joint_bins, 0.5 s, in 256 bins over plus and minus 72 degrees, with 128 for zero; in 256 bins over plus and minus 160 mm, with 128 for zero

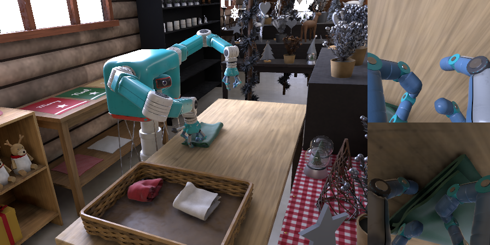R joints 71 51 -89 128 68 -64 7, 314 -125 813, 1 20 -98, 3 98 20, 41, tips 0 -26 119, 19 0 91, 0 28 123, -19 0 91. L joints 80 94 -82 122 98 -76 -67, 369 392 952, 0 0 -100, 36 93 0, 37, tips 0 27 120, 19 0 91, 0 -23 123, -19 0 91. Torso joints 423. Base. Camera 818 -1377 1445, -38 85 -36, 92 38 -7

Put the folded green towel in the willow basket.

128 127 128 128 127 128 127 69 128 132 126 128 128 128 128 123 128 128 128 128 128 128 128 128 128 128 128 75 128 128 128 128 128 128 128 128 128 128 128 128 128 128 128 128
